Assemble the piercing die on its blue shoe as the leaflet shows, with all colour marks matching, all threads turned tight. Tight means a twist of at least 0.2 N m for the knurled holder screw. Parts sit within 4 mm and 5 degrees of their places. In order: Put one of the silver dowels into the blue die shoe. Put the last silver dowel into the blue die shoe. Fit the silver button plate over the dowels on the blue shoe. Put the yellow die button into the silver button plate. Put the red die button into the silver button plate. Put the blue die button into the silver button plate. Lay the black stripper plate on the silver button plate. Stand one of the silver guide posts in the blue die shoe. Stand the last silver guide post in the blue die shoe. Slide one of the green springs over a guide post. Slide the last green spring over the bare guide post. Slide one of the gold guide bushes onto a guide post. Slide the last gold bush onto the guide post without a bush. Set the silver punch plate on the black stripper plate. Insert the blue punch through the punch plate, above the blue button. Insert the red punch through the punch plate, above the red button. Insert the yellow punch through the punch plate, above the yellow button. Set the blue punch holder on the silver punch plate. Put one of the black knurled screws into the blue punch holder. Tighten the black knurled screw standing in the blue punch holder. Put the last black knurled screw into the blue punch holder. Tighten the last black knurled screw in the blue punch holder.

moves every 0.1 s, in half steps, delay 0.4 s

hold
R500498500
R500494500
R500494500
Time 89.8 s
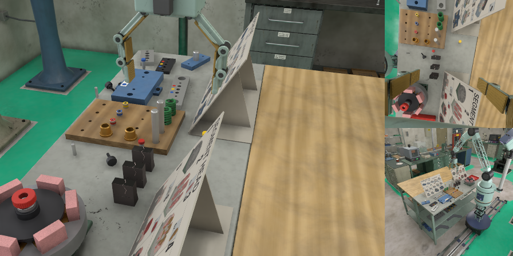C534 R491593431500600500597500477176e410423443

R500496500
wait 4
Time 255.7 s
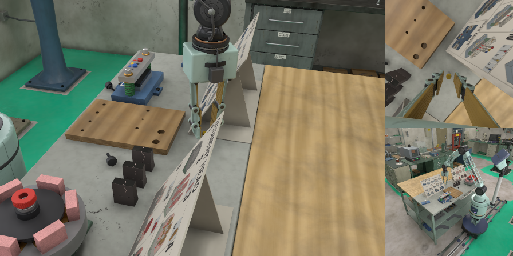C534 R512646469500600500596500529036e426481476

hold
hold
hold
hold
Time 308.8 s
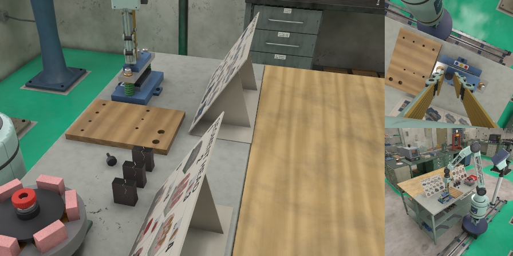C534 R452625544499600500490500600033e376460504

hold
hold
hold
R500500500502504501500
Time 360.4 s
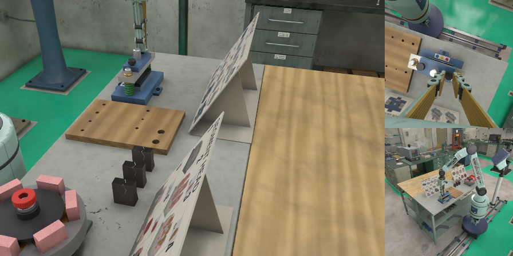C534 R458624568500600500512500599025e383464517

R500498500500582500500
R500498500500582500500
R500498500500580500500
R500498500500580500500
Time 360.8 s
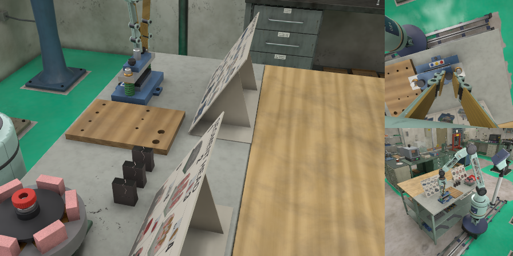C534 R458625569500600500566500575025e383464517

R498498499500580500500
R498498499500582500500
R498498499500582500500
R500498500500580500500
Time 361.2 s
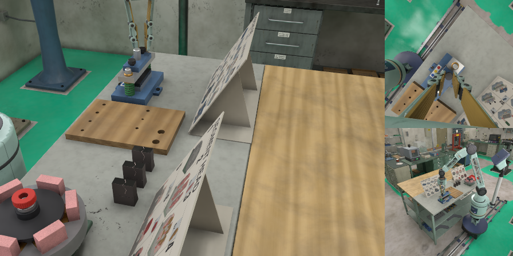C534 R458625569500600500597500524025e384464517

R498498499500580500500
R498498499500580500500
R498498499500582500500
R500498500500582500500
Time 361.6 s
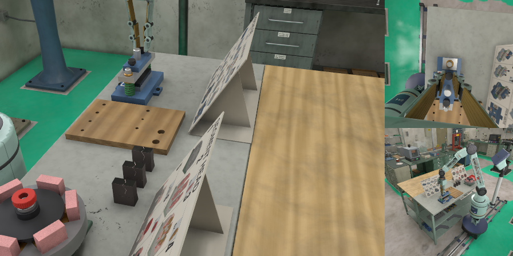C534 R458625569500600500591500458025e384464517

R498498499500580500500
R498498499500580500500
R498498499500582500500
R500498500500582500500
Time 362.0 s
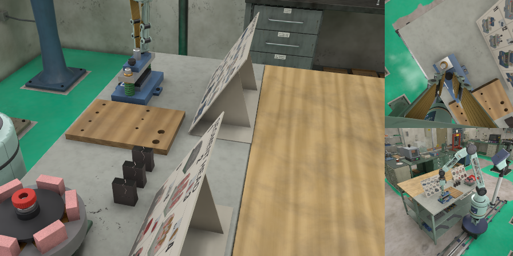C534 R458625568500600500557500418025e383464517

R500498500500580500500
R500498500500580500500
R498498499500580500500
R498498499500580500500
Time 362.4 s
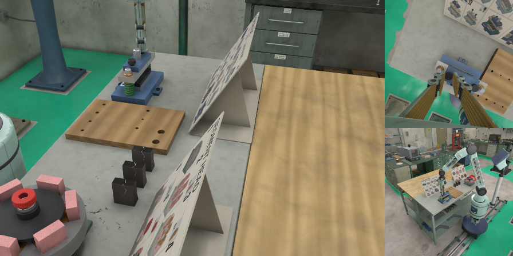C534 R458625568500600500500500400025e383464517

R500498500500580500500
R500498500499582502500
R500498500500582500500
R500498500500580500500
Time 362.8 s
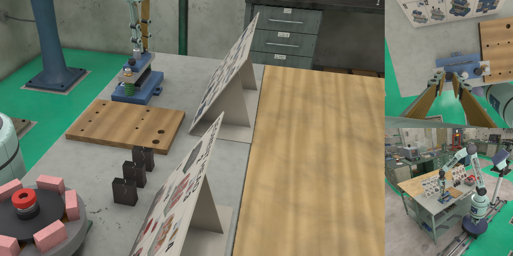C534 R458625568500600500444500417025e383464517

R500498500500580500500
R500498500500582500500
R500498500500582500500
R500498500500580500500
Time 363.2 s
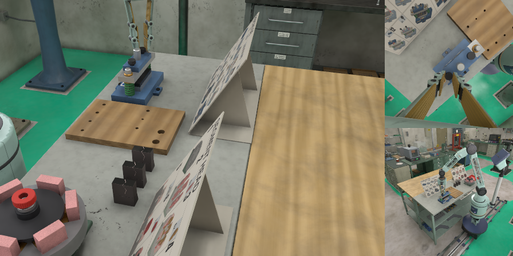C534 R458625568500600500407500464025e383464517

R500498500500580500500
R500498500500580500500
R500498500500566500500
R500498500500534500500
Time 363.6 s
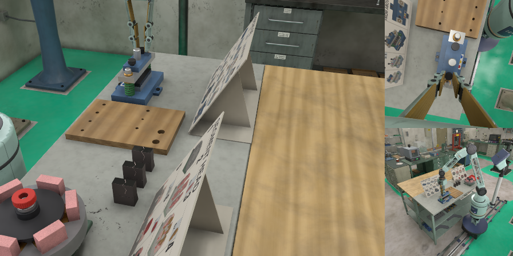C534 R458625568500600500403500523025e383464517

hold
hold
R500496500500500500510
R500496500500500500508
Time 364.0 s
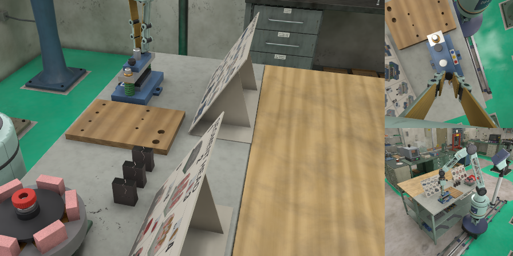C534 R458625568500600500427500568025e384464517

hold
hold
R500502500500496500500
R500502500500470500500
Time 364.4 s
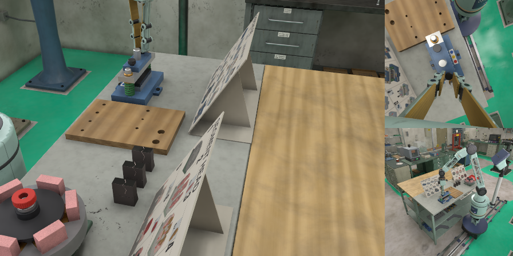C534 R458624568500600500427500569031e384464517

R500500500500440500500
R498500499500422500500
R498500499500418500500
R500500500500418500500
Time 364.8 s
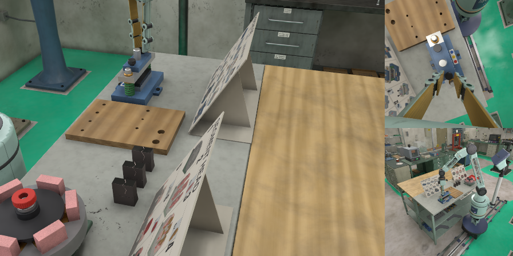C534 R458624568500600500425500566035e383464517

R500500500500420500500
R500500500500420500500
R500500500500420500500
R500500500499418502500
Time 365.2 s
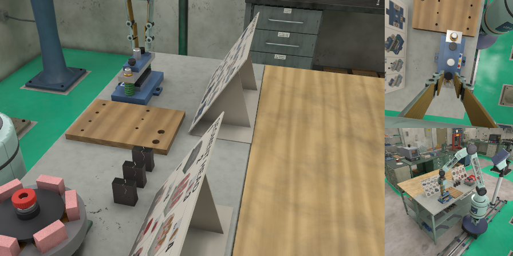C534 R458624568500600500401500516033e383464517

R500500500499418502500
R502500501500420500500
R500500500500420500500
R500500500500420500500
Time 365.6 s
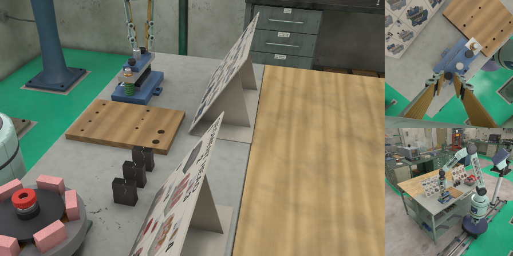C534 R458624568500600500410500457033e383464517

R500500500500420500500
R500500500500420500500
R500500500500420500500
R501500498500418500500
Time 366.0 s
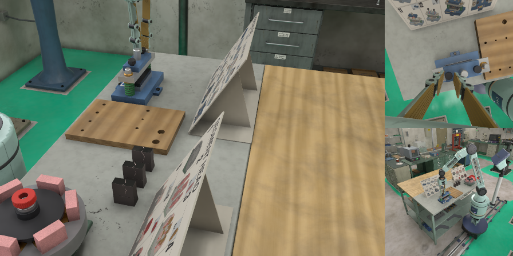C534 R458624568500600500450500413033e383464517

R500500500500418500500
R500500500500420500500
R500500500500420500500
R500500500500420500500
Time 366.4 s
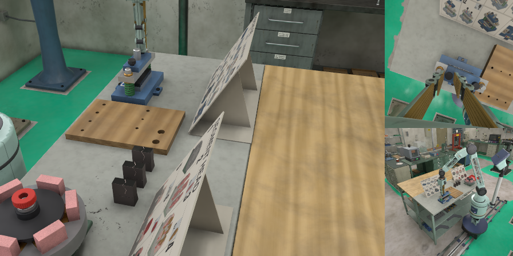C534 R458624568500600500508500400033e383464517

R500500500500420500500
R500500500500420500500
R500500500500418500500
R500500500500418500500
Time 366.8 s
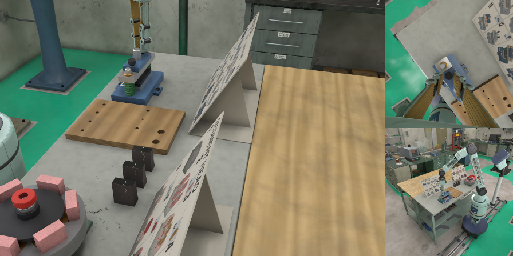C534 R458624568500600500563500423033e383464517

R500500500500420500500
R500500500500420500500
R500500500500420500500
R500500500500420500500
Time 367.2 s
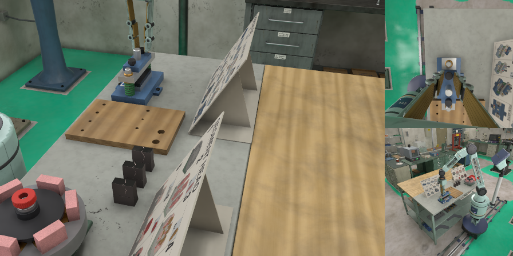C534 R458624568500600500596500472033e383464517

R500500500500420500500
R500500500500420500500
R500500500500418500500
R500500500500418500500
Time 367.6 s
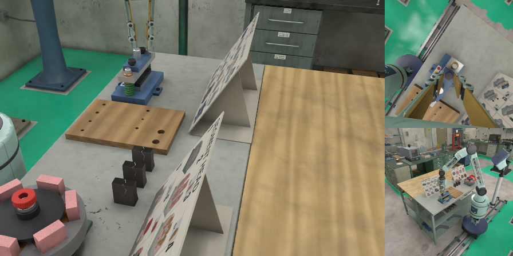C534 R458624568500600500595500531033e383464517

R500500500500420500500
R500500500500420500500
R500500500500420500500
R500500500500420500500
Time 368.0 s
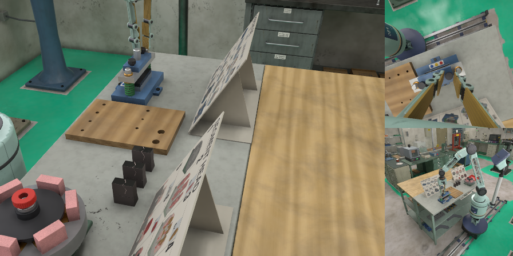C534 R458624568500600500560500580033e384464517

R501500498500420500500
R500500500500422500500
R500500500500448500500
hold
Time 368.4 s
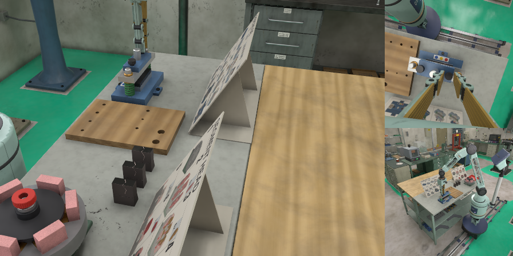C534 R458624568500600500505500600033e384464517

hold
R500500500500502500482
hold
hold
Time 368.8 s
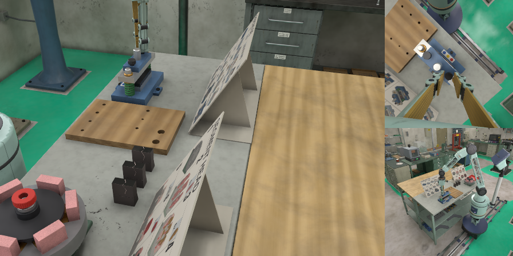C534 R458624568500600500460500592033e383464517

hold
R500500500500504500500
R500500500500530500500
R500500500500560500500
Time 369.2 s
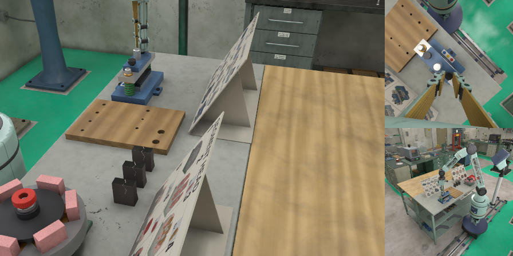C534 R458624568500600500461500592025e383464517

R500500500500578500500
R500500500500582500500
R500500500500580500500
R500500500500580500500
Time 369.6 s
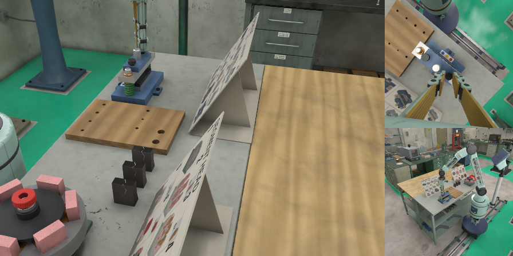C534 R458624568500600500475500597025e383464517

R501500498500582500500
R501500498500582500500
R500500500500580500500
R500500500500580500500
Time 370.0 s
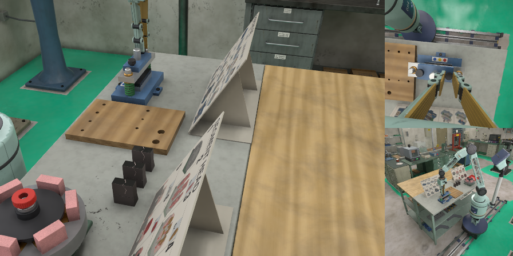C534 R458624569500600500534500594025e384464517

R501500498500580500500
R499500497500580500500
R499500497500582500500
R498500499498582499500
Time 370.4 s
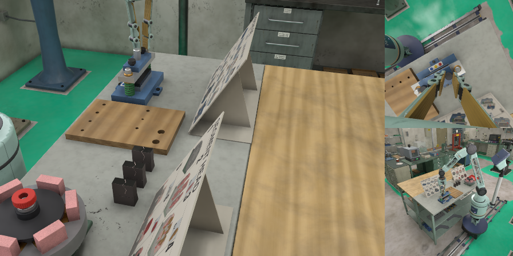C534 R458624569500600500581500558025e384464517

R498500499498580499500
R498500499500580500500
R499500497500580500500
R499500497500582500500
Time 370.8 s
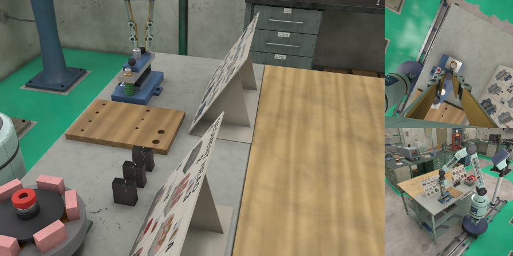C534 R458624569500600500600500502025e384464517

R498500499499582502500
R498498499499580502500
R498498499500580500500
R498498499500582500500
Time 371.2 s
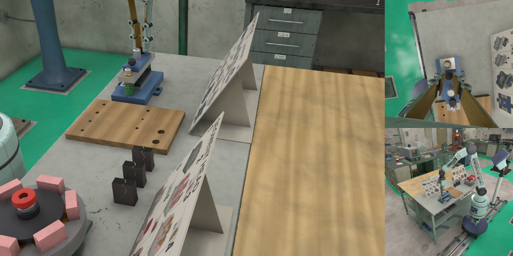C534 R458625569500600500579500439025e383464517

R498498499500582500500
R498498499499580502500
R498498499499580502500
R498498499500580500500
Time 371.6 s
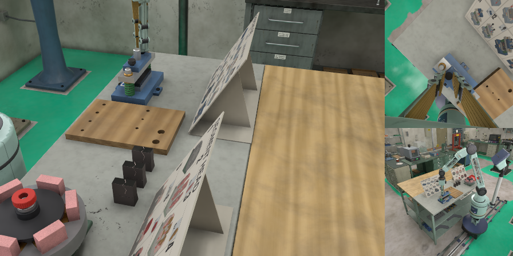C534 R458625568500600500537500407025e383464517

R498498499500582500500
R498498499500582500500
R498498499499580502500
R498498499500580500500
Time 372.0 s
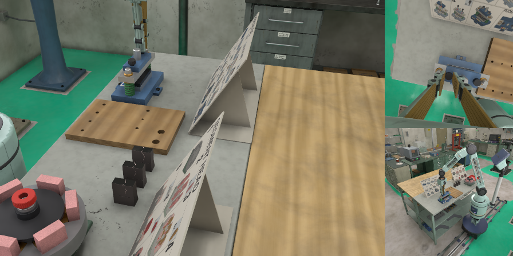C534 R458625568500600500478500402025e383464517

R500498500500580500500
R500498500500580500500
R500498500502580501500
R500498500502582501500
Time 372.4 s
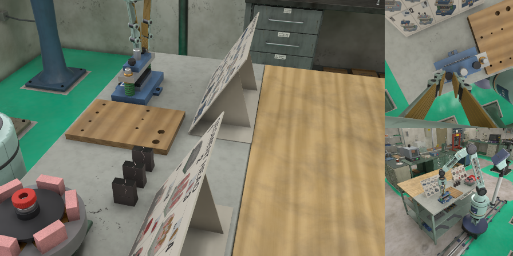C534 R458625568500600500427500432025e383464517

R500498500500582500500
R500498500500580500500
R500498500500580500500
R500498500500582500500
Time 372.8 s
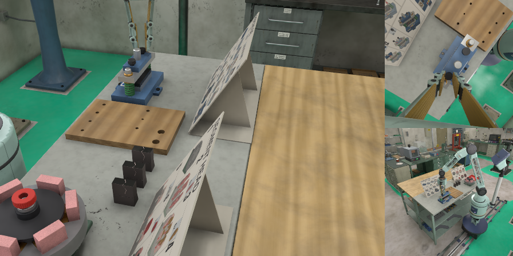C534 R458625568500600500401500485025e383464517

R500498500500578500500
R500498500500550500500
R500498500500518500500
hold
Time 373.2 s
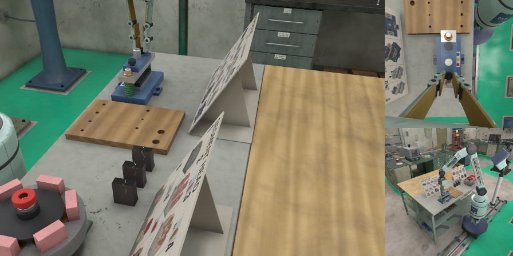C534 R458625568500600500410500544025e383464517

hold
R500498500500500500510
R500498500500500500508
hold
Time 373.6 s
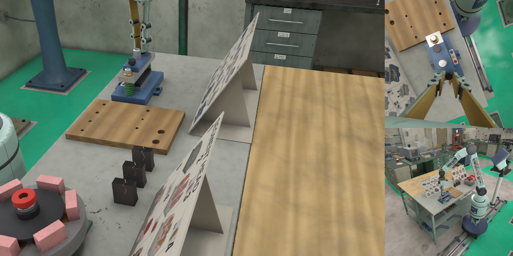C534 R458625568500600500427500569025e383464517

hold
R500500500500484500500
R500500500500452500500
R500500500500428500500
R500500500500418500500
R500500500500416500500
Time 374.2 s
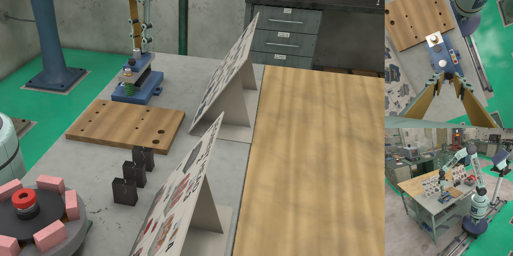C534 R458624568500600500427500569033e383464517

R500500500500416500500
R500500500500418500500
R500500500500418500500
R500500500500418500500
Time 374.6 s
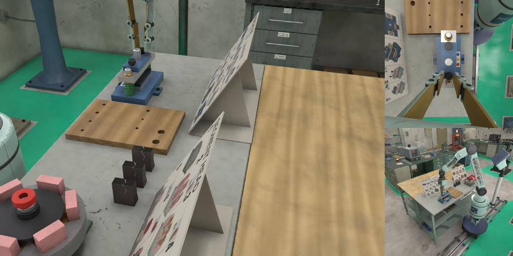C534 R458624568500600500404500530033e383464517

R500500500500418500500
R500500500500418500500
R500500500500418500500
R500500500500416500500
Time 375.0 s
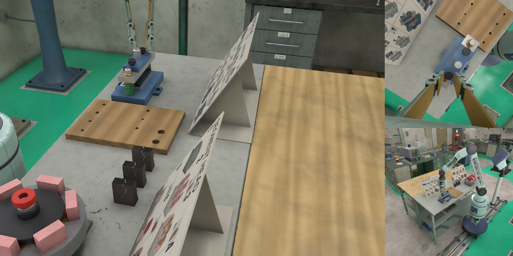C534 R458624568500600500405500469033e383464517

R500500500500416500500
R500500500500418500500
R500500500500418500500
R501500498500418500500
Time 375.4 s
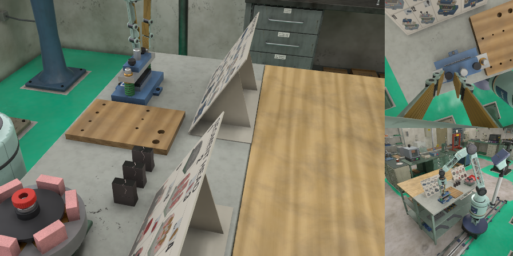C534 R458624568500600500440500420033e383464517

R500500500500418500500
R500500500500418500500
R500500500500418500500
R500500500500418500500
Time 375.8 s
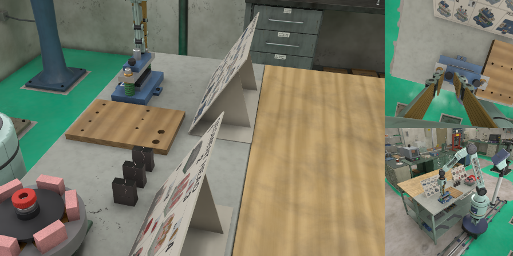C534 R458624568500600500506500400033e383464517

R500500500498420499500
R500500500498444499500
R500500500500476500500
hold
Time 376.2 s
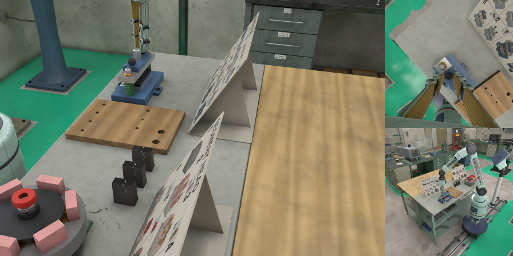C534 R458624568500600500556501417033e383464517

R500500500500502500482
hold
hold
hold
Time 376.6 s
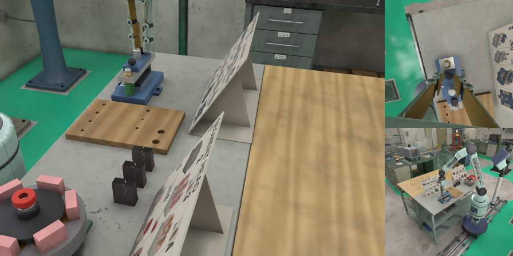C534 R458624568500600500585500447033e383464517

R500500500500502500500
R500500500500528500500
R500500500500560500500
R500500500500578500500
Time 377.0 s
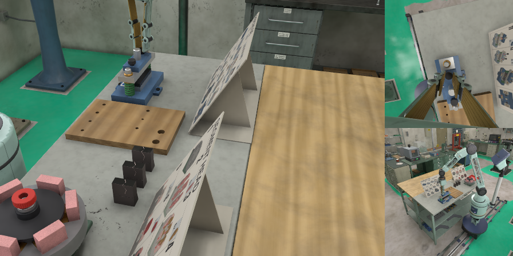C534 R458624568500600500584500446025e383464517

R500500500500580500500
R500500500500580500500
R500500500500580500500
R500500500500582500500
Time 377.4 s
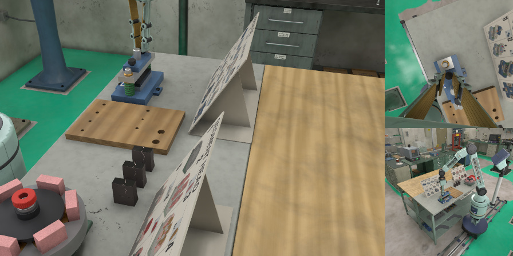C534 R458624568500600500571500429025e383464517

R500500500500582500500
R500500500500580500500
R500500500500580500500
R500500500500582500500
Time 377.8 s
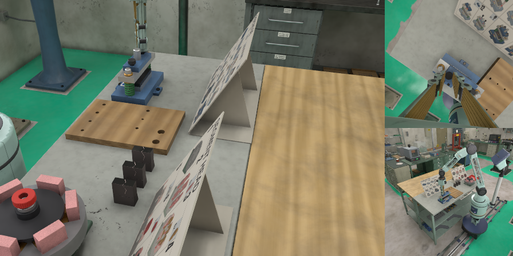C534 R458624568500600500519500402025e383464517

R500500500500582500500
R500500500500580500500
R500500500500580500500
R500500500500580500500
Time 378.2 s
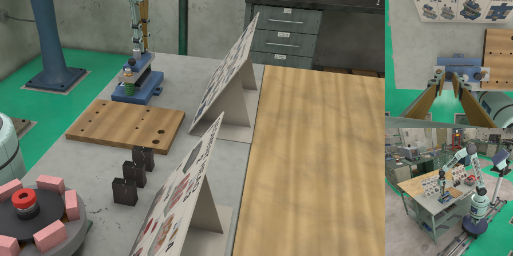C534 R458624568500600500460500409025e383464517

R500500500500582500500
R500500500500582500500
R498500499500578500500
R499500497500568500500
